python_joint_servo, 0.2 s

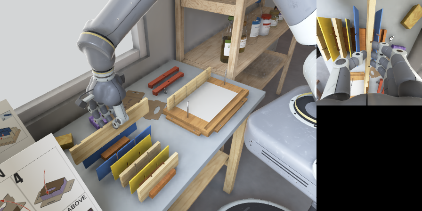R joints -46 32 0 101 -17 49 21, 467 406 162, 9 2 -100, 96 27 10, 6, tips 0 -17 175, 30 13 178, 0 12 178, -30 12 178. Torso joints 805. Camera -114 569 675, 67 -39 -62, -55 -84 -6
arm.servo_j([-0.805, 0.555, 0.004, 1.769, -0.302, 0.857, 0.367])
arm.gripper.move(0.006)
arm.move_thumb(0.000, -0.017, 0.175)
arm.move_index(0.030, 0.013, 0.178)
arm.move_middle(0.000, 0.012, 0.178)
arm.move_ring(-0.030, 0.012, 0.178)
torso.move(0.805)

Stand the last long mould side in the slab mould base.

arm.servo_j([-0.786, 0.498, 0.005, 1.811, -0.303, 0.872, 0.342])
arm.gripper.move(0.000)
arm.move_thumb(0.000, 0.000, 0.168)
arm.move_index(0.030, 0.004, 0.174)
arm.move_middle(0.000, 0.001, 0.174)
arm.move_ring(-0.030, 0.002, 0.174)
